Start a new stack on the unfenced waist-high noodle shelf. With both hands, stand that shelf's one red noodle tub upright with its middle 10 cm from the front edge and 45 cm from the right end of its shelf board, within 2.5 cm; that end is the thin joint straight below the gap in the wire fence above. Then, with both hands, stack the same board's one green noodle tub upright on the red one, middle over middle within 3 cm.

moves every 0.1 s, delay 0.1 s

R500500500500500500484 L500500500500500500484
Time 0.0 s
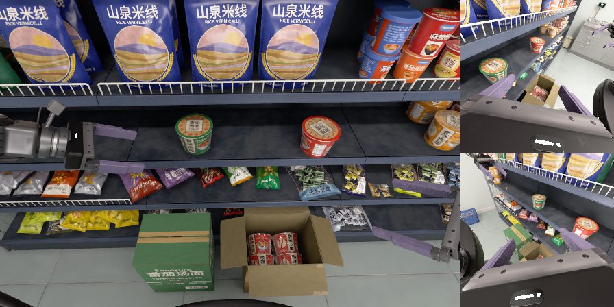C548 R578616319437549561556475579110e575558211 L439615359579552533538501407110e414545265

R499498503500501500500 L503501501
R498496508500503500469 L508503503500499500469
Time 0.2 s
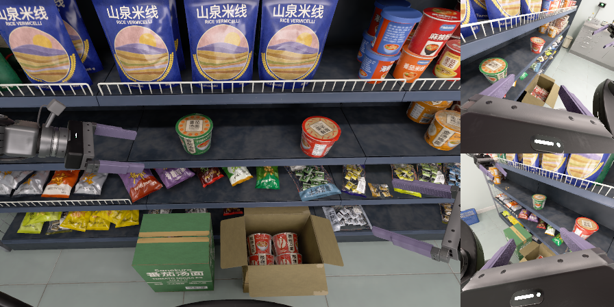C548 R578616319438549561556475579110e575558211 L439616359579553533538501407110e414545265

R497494519499507499500 L517507507499497501500
R497491530499511497460 L527511512498495501467
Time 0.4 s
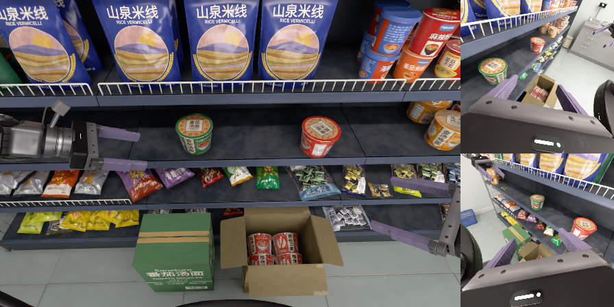C548 R578614322440549563559475577099e575558211 L442617360578553533539501408092e414545266

R499489540498514496500 L536514515498495501500
R502489546497517496462 L541517518498494501469
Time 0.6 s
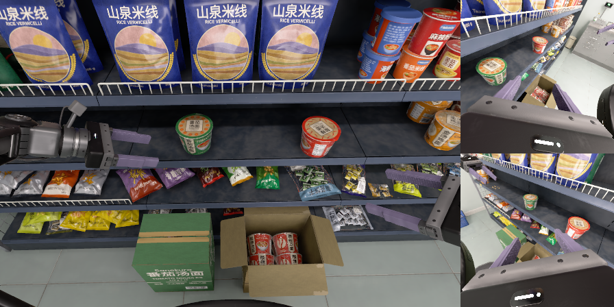C548 R577612332449553568567474570076e573555214 L451620364576554536543499410069e415545267

R505491549496518496500 L544518519498494502500
R509494550496518495464 L545519519498494502471
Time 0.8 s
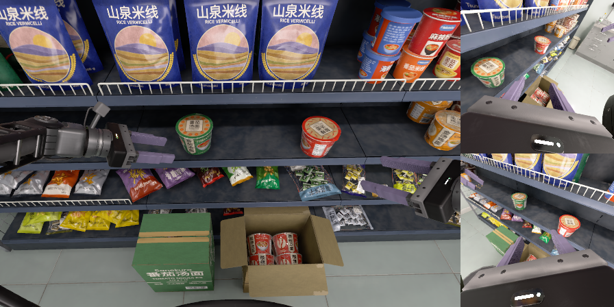C548 R578610340457556571573474564063e572553216 L458624367575555538546498411056e415545268

R513498550496518495500 L546519519498494502500
R516501550496518495467 L546519519498494502474
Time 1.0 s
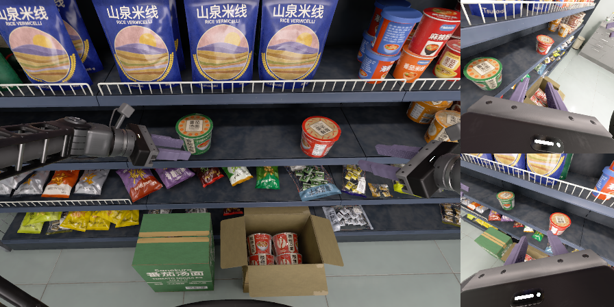C548 R580610351469560574579474555045e571549223 L468628372572557539549497413038e415546271

R519505550496518495500 L545519519498494502500
R521508549496518495469 L545519519498495502476
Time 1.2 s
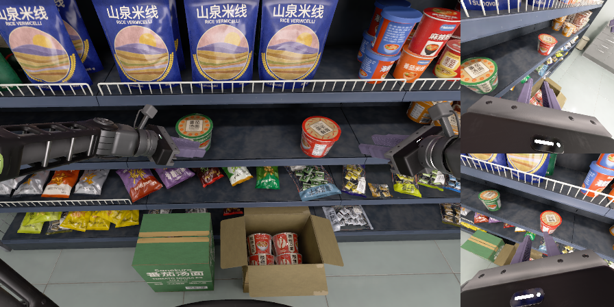C548 R584610362481564575585473545027e570545232 L478632376570559541553497415020e415547276

R523513547496517496500 L545519519498495501500
R524518545497515497500 L545520519499495501500
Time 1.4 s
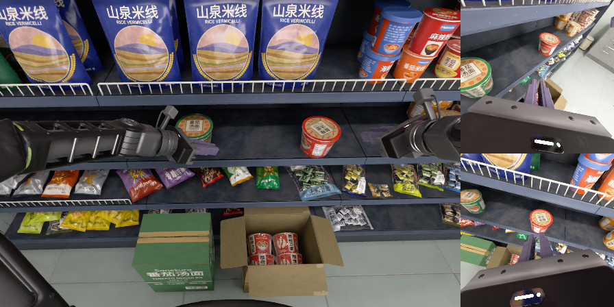C548 R589613372493567574589471535009e570542242 L488637380568560542556496417003e417549283

R525523542499513499500 L545520518500495501500
R524528539500512501500 L545520518500495500500
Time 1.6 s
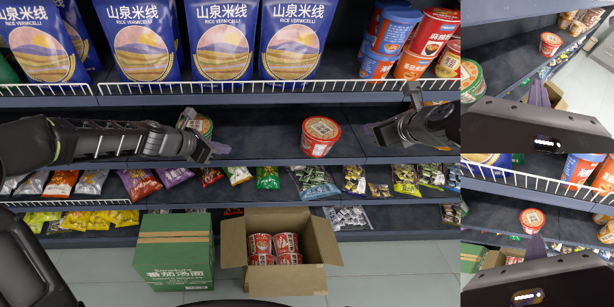C548 R595619384503569572593471524000e573542259 L501643385565561544559495420000e421554294

R523533535502511503500 L545520518501494499500
R521537531503509504500 L544521518501493498500
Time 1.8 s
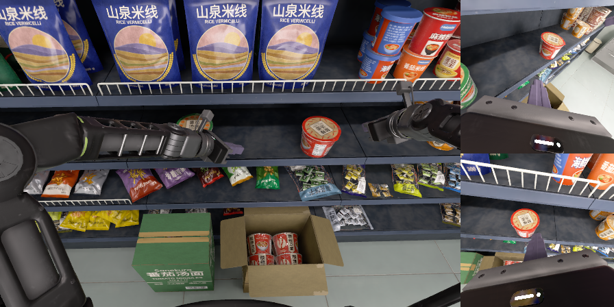C548 R599625391506569572594473519000e575543264 L508646388564561546562495421000e422556298

R518538525504506506500 L544521518502491497500
R514538520505504508500 L544520519502490496500e499555542
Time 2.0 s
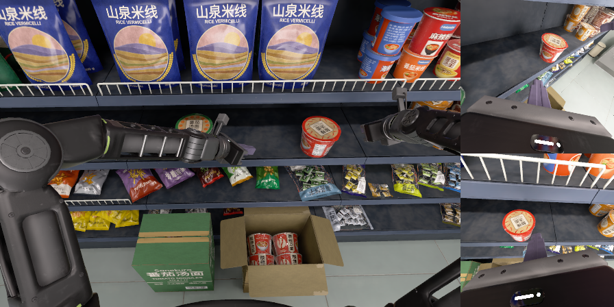C548 R603633397507568573596476513000e579547273 L518651392562560550566494425000e424562306

R512538515506503508500 L543518520503488495500e509556538
R509536511507501509500 L545518518503488495500e519556535
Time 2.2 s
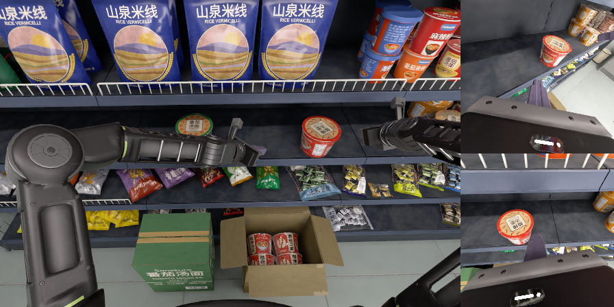C548 R606642401505566575598482510000e585552278 L528656396560558555571493430000e424573315

R507537509508500511500 L544518519503487495500
R507540508509499514500 L543519519504486495500
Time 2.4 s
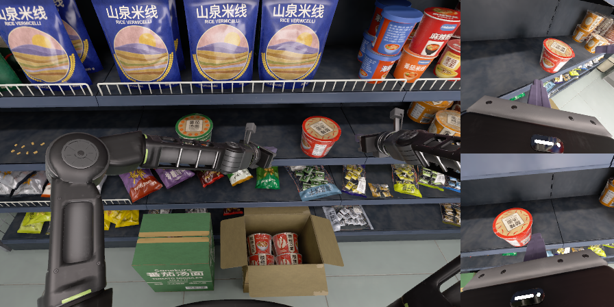C548 R607651404500563578599489508000e594560280 L538661400557555561577492437000e429585323

R506539506510498514500 L541519517504487495500
R504533503509498513500 L536516515503488495500
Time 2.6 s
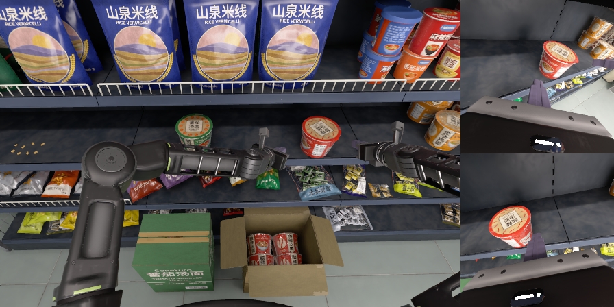C548 R608662406491556583600502509000e612581276 L550666405551551569584490446000e441600329

R502524500507498510500 L526511511502490496500
R500515499505498507500 L516508507502494498500
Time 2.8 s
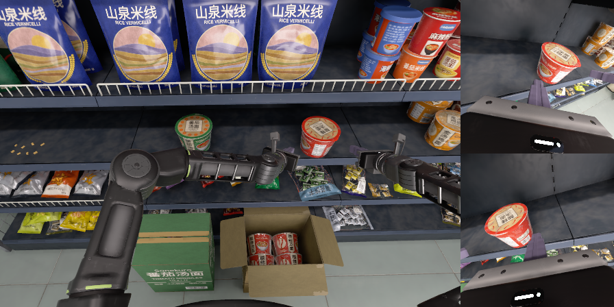C548 R609667406487552585599508511000e615588275 L555668407548549573586488451000e446604330

R499507499503499504500 L508504504501497499500
R499502499
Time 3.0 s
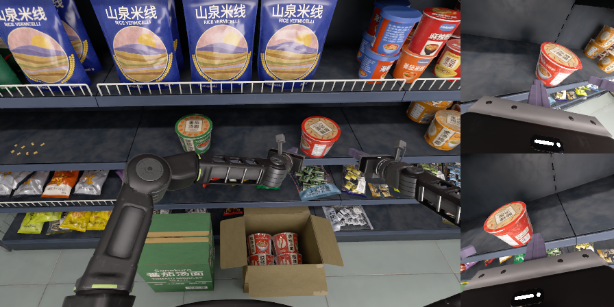C548 R609670407483548586598512512000e618597273 L558670409545548575588488454000e451608330

R498500499501500500500 L499499499501499499500
hold
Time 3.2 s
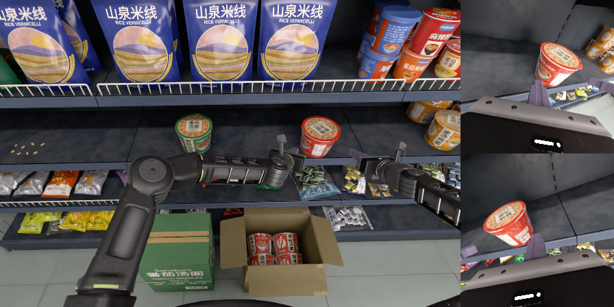C548 R609670407483548586598513512000e619599272 L558670409545548575588488455000e453608330

hold
hold
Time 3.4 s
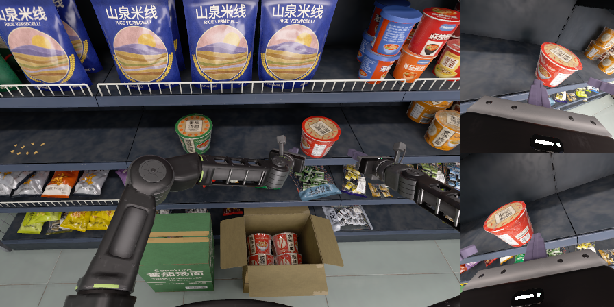C548 R609670407483547586598513512000e619600272 L558670409545547576589488455000e453609330

hold
R499498499
R499497498 L498498499
hold
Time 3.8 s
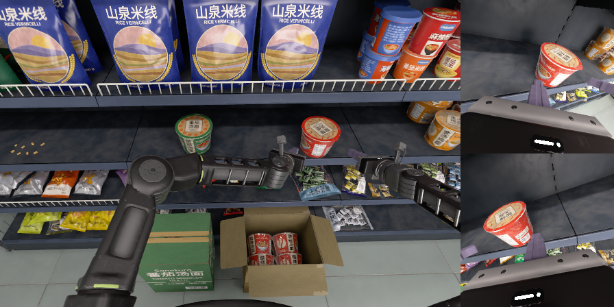C548 R609670407483547586598513512000e619600272 L558670409545547576589488455000e453609330

R499498499
hold
R499499499
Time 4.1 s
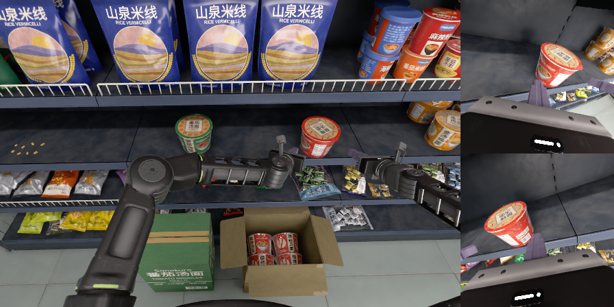C548 R609670406483547586598513512000e619599272 L558670409545547576589488455000e452609330

R499499500
R499499504 L499499503
R498500509 L500500510
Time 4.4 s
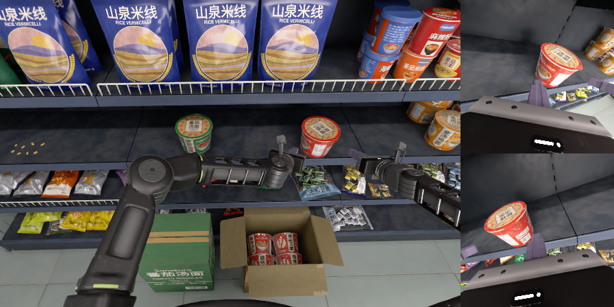C548 R609670407483547586598513512000e619600273 L558670409545547576589488455000e453609330

R497500518 L502501518
R497501525 L504501524
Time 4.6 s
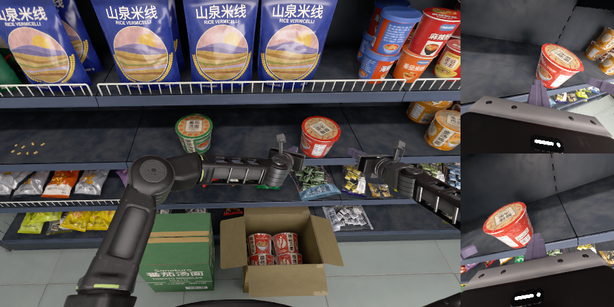C548 R609670410483547586598513512000e618600276 L558670412545547576589488455000e455610330

R494502531 L507502530
R492502532 L508503531
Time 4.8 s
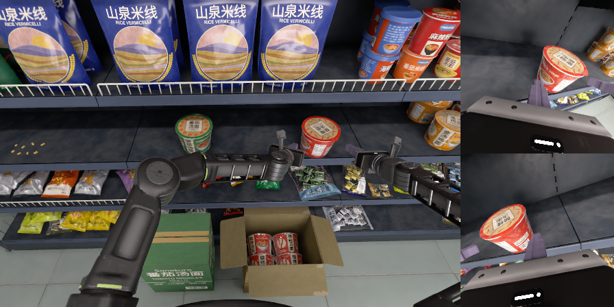C548 R608671414483547586598513512000e617601279 L559671417545547576589488455000e457611330

R491501527 L509501527500500500500
R490501520 L509500520
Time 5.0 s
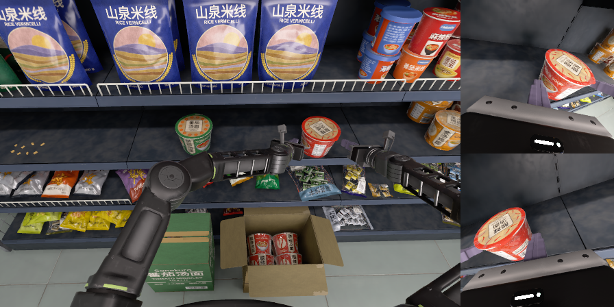C548 R607672422483547586598513513000e615602286 L561672424545548576589488455000e463613328

R491500512 L509499511
R492499506 L508498505
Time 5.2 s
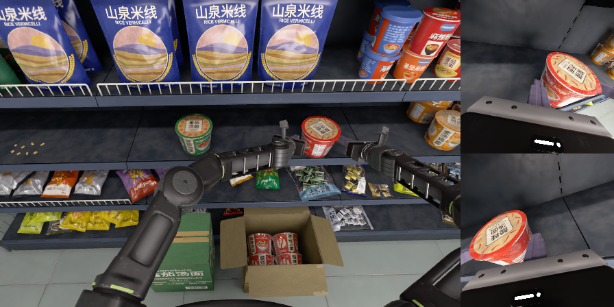C548 R605672427483548586598513513000e613603291 L564672429545548576589488455000e469615327

R493497502 L505497501
R495495500 L503495499
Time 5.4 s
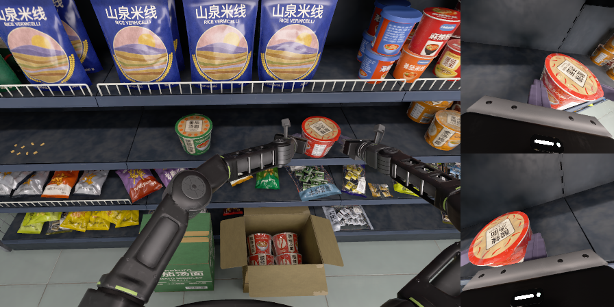C548 R603672428483547586598513512000e612603293 L566672430545548576589488455000e473617325

R495491499 L502491497
R495489499 L502489497
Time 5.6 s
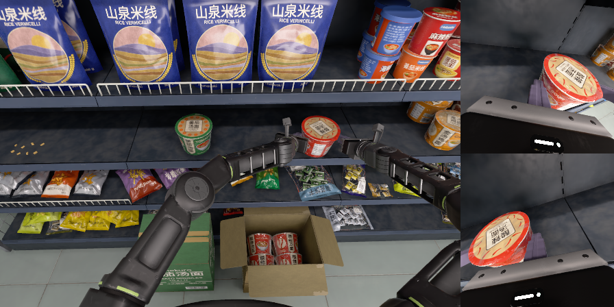C548 R603672429484548586599512512000e611603293 L566672431544548576589488456000e474617325

R495489499 L501490497
R495491499 L502491497
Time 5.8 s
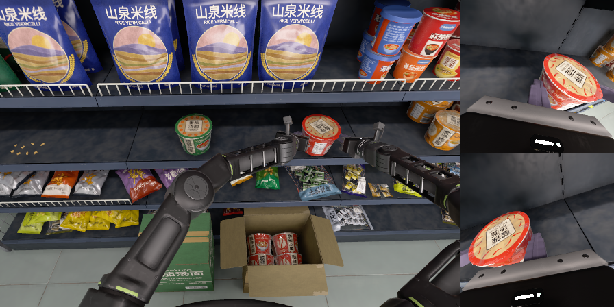C548 R603669429484548586599512511000e611600293 L566669431544548576589488456000e474615325

hold
hold
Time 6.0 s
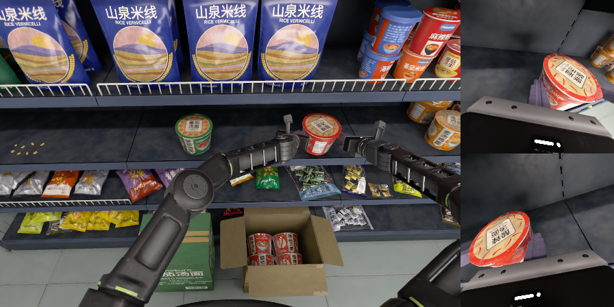C548 R603668429484548586599512511000e611599293 L566668431544548576589488456000e474615325

hold
R490497500 L495498497
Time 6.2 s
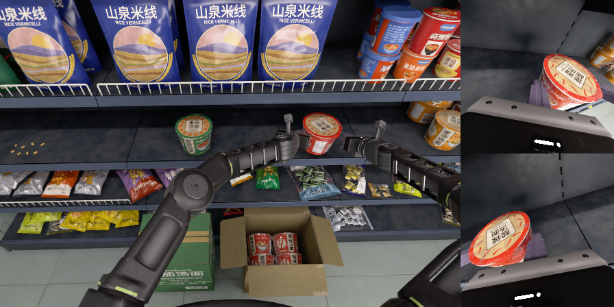C548 R603668429484548586599512511000e611599293 L566668431544548576589488456000e474615325

R482497501 L488498498500499499500
R471498503500498500500 L476499500500497499500
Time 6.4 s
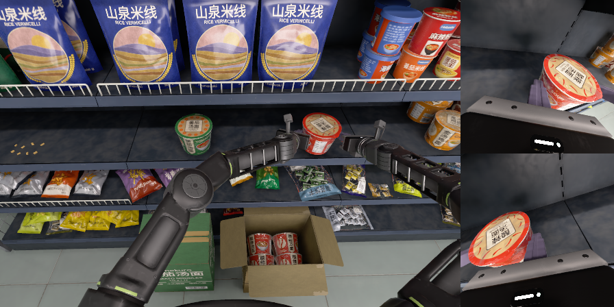C548 R601668429484548586599512511000e610599293 L564668431544548576589488456000e470614326

R461499504 L467499502500496500500
R452499506500498500500 L458499503500495500500
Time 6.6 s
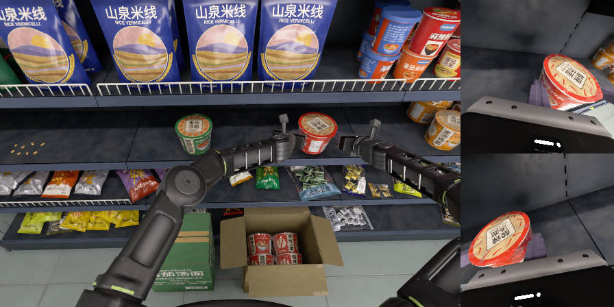C548 R595668430484548586599512512000e609598295 L558668432541548578591488459000e465612328

R447499506 L453500503500495499500
R444499506501497501500 L450500504500495499500
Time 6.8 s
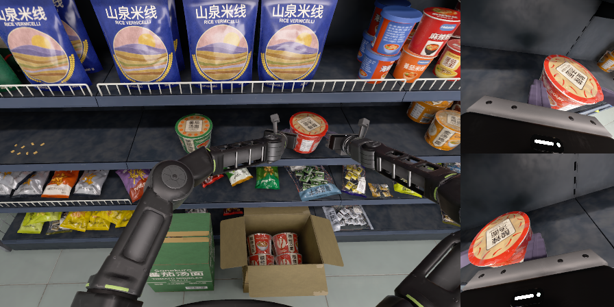C548 R588668431484548586599512512000e608597297 L551668433538548579592488463000e461611329

R443498506e484498519 L449499504500494500500
R444498506500498500500e480495522 L450499504500494500500
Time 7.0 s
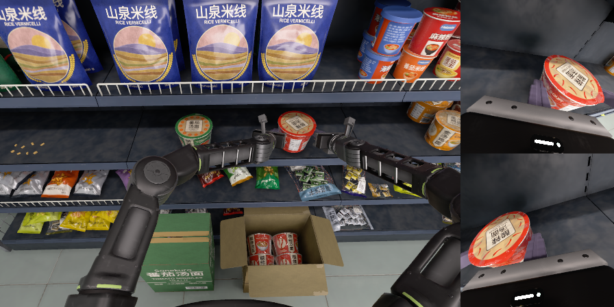C548 R577669433482548586598512513000e606598300 L540668434535547581593487467000e452609330

R444498506500498500500e479497522 L450499504500494500500
R444500506500497501500 L451499504500494500500
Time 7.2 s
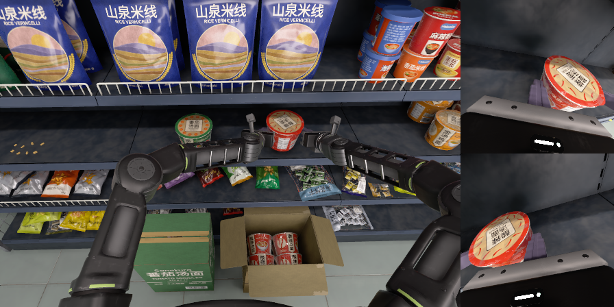C548 R566668434482547586598512514000e602596304 L529668435531548583595488472000e445607330

R447500505 L454500504500494499500
R455501504500498500500 L462501503500496499500
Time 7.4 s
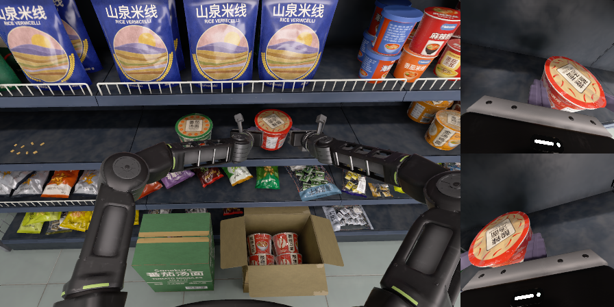C548 R555669436481547586598512515000e598596309 L518668436526548584597488477000e438606329

R464503502500498500500 L471503502500497499500
R476504501 L483505500
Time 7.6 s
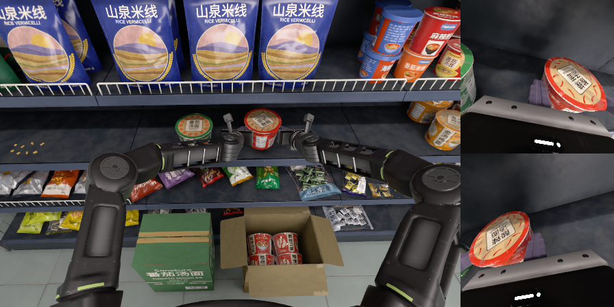C548 R546669437481548586598512515000e594596313 L509669438523548585597488481000e433606329

R486505500 L493505499500500500500
R492504499 L499503499500500500500
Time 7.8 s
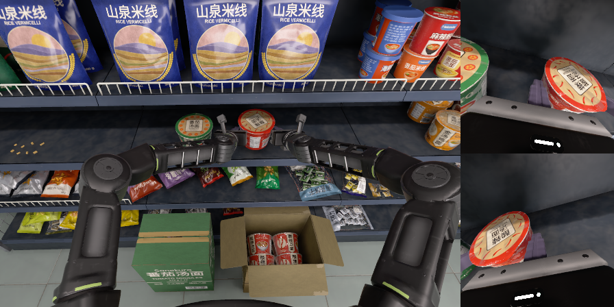C548 R541670438480548586598512516000e592597315 L504670438521548585598487483000e431606328

R495502499 L502501498
L503500498
